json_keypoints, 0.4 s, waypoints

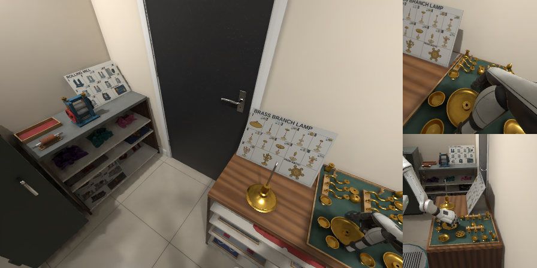R 569 -175 817, 2 37 -93, 100 -5 0, 90, tips 21 -11 177, 21 139 179, 9 62 105, -14 58 94, -31 56 85. Base. Camera 13 200 1591, 63 40 -66, 53 -85 0
{"arm": {"points": [566.6, -219.8, 928.1, 514.2, -172.4, 816.5, 624.4, -177.9, 816.9], "thumb": [20.9, -11.1, 176.5], "index": [21.3, 139.0, 179.0], "middle": [8.9, 62.1, 105.3], "ring": [-14.5, 57.5, 93.7], "little": [-30.5, 55.5, 84.6]}, "base": [0.0, 0.0, 0.000]}

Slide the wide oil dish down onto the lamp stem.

{"arm": {"points": [566.9, -220.0, 918.8, 514.3, -172.5, 807.3, 624.9, -178.1, 807.7], "thumb": [21.1, -10.5, 177.1], "index": [21.2, 144.0, 177.8], "middle": [8.9, 62.1, 104.7], "ring": [-14.5, 57.5, 93.8], "little": [-29.8, 55.6, 84.4]}}
